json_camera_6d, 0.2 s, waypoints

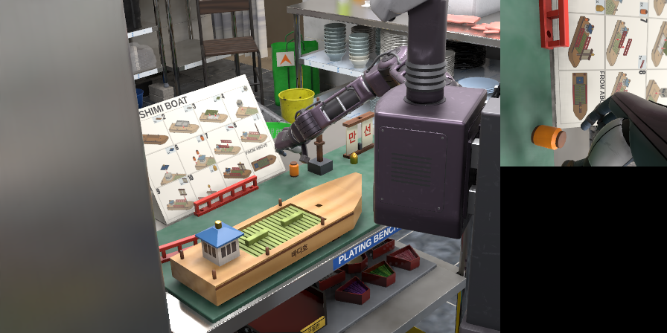R 118 -32 1907, 33 42 84, -90 -13 42, 27, tips 13 12 104, 12 67 105, 6 37 62, -8 34 55, -17 32 50. Base. Camera 1673, -7 -91 -42
{"arm": {"position": [0.118, -0.032, 1.907], "rotation": [-0.282, 0.899, -0.335, -0.899, -0.126, 0.419], "gripper": 0.027, "thumb": [0.013, 0.012, 0.104], "index": [0.012, 0.067, 0.105], "middle": [0.006, 0.037, 0.062], "ring": [-0.008, 0.034, 0.055], "little": [-0.017, 0.032, 0.050]}, "base": [0.000, 0.000, 0.000]}

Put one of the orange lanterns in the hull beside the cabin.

{"arm": {"position": [0.119, -0.027, 1.909], "rotation": [-0.283, 0.899, -0.336, -0.899, -0.126, 0.419], "gripper": 0.027, "thumb": [0.013, 0.012, 0.104], "index": [0.013, 0.067, 0.105], "middle": [0.006, 0.037, 0.061], "ring": [-0.008, 0.034, 0.056], "little": [-0.017, 0.032, 0.050]}, "base": [0.000, 0.000, 0.000]}
